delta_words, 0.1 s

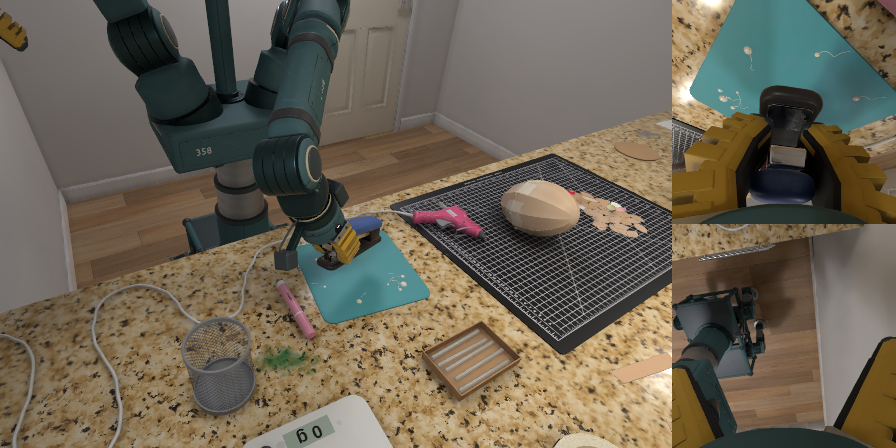R -458 160 527, 0 100 0, -86 0 -51, 87. L 22 423 493, 36 89 28, -77 11 62, 19. Camera 520, 3 61 79, 100 -5 0

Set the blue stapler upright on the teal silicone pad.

R right 0 L right 13 down 29 away 16 tipaway 7 cw 5 tipright 1 close 19
